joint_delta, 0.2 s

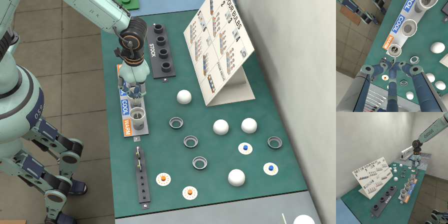R joints 1 19 106 -2 51 -17, 441 -15 198, -6 -3 -100, 95 30 -7, 2, tips 0 -10 147, 7 6 145, -6 6 145. Torso joints 274. Base. Camera 710 -908 1265, -11 61 -78, 99 15 -2

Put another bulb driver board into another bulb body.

R441497521497489562498t500508496i495495496m506495496
